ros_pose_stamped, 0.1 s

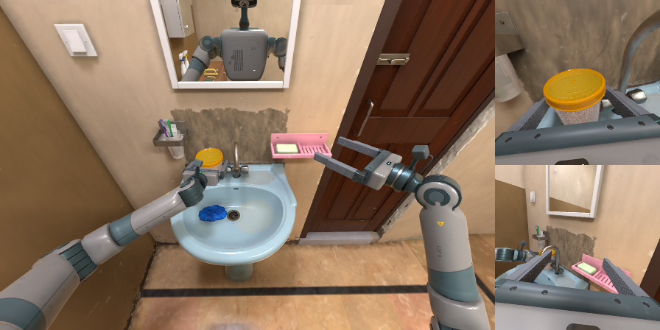R 608 -268 1111, 76 64 -7, 64 -77 -4, 128. L 791 154 905, 95 -11 -28, -12 -99 0, 128. Camera 139 -2 1450, 76 -1 -65, -1 -100 0
right_pose: {position: {x: 0.6076, y: -0.2677, z: 1.1112}, orientation: {x: -0.692, y: -0.238, z: -0.636, w: 0.245}}
right_gripper: {position: 0.1280}
left_pose: {position: {x: 0.7914, y: 0.1540, z: 0.9053}, orientation: {x: 0.799, y: -0.047, z: 0.598, w: 0.034}}
left_gripper: {position: 0.1280}

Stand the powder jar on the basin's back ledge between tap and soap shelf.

right_pose: {position: {x: 0.6078, y: -0.2676, z: 1.1111}, orientation: {x: -0.692, y: -0.239, z: -0.636, w: 0.245}}
left_pose: {position: {x: 0.7913, y: 0.1537, z: 0.9051}, orientation: {x: 0.799, y: -0.046, z: 0.598, w: 0.034}}
left_gripper: {position: 0.1240}
